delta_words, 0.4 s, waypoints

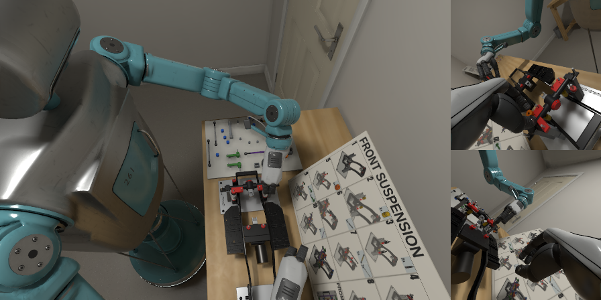R 126 587 79, 37 82 43, 32 -55 77, 12, tips 15 33 124, 21 60 125, 4 60 125. L 87 618 282, 1 100 -3, 14 3 99, 8, tips 15 -31 124, 16 -63 126, 7 -45 70. Base. Camera 732, -5 83 55, 100 6 0

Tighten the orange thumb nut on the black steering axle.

R close 1t500500499i500500500m500500500 L right 0 close 8t499487498i501514498m500500500 B500500500
